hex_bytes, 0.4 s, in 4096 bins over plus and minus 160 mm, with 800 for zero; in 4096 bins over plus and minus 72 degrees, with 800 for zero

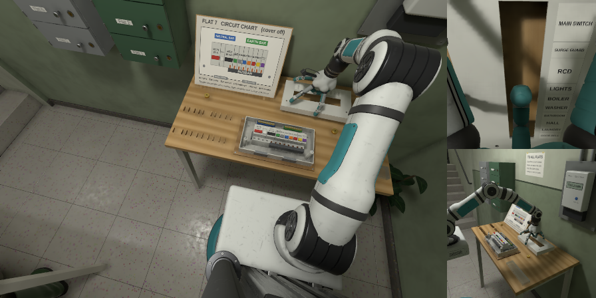R 420 702 622, -10 99 3, 93 8 35, 141, tips 0 -119 127, 112 -36 129, 58 77 142, 12 -17 93, -89 -31 143. Base. Camera 760, 0 90 44, 100 0 0

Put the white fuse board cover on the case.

78566A52C800800800336800800800800800800800800800800800800800800800800800800
